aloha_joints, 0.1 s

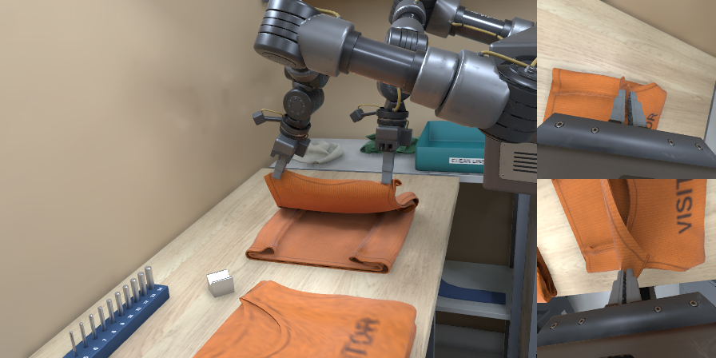R joints 113 -10 -100 111 -63 10 18, 364 93 1055, 4 14 -99, 26 -96 -12, 3. L joints 114 23 -120 106 -56 -11 8, 615 164 1058, 46 -7 -88, 26 -94 21, 7. Torso joints 787. Base. Camera -147 1176 1470, 59 -75 -32, -80 -59 -8
[1.985, 0.403, -2.096, 1.843, -0.981, -0.189, 0.148, 0.06, 1.965, -0.175, -1.749, 1.934, -1.103, 0.171, 0.315, 0.02, 0.787, 0.000, 0.000, 0.000]

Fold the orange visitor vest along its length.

[1.984, 0.394, -2.092, 1.834, -0.980, -0.184, 0.142, 0.06, 1.964, -0.166, -1.750, 1.943, -1.104, 0.167, 0.324, 0.01, 0.787, 0.000, 0.000, 0.015]
